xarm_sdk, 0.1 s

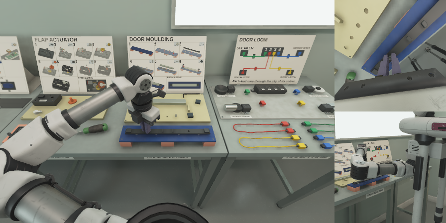R 627 86 50, -1 1 -100, -57 -82 0, 9. Base. Head 0 44. Camera 252 0 508, 72 0 -69, 0 -100 0
arm.set_servo_cartesian([626.7, 85.8, 50.0, -179.9, 0.4, -34.6])
arm.set_gripper_position(68)
base.move(0.0, 0.0, 0.0)
head.move(0.3, 44.0)

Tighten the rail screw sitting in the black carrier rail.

arm.set_servo_cartesian([626.6, 86.1, 50.3, -179.9, 0.4, -34.5])
arm.set_gripper_position(184)
base.move(-0.2, 0.1, 0.0)
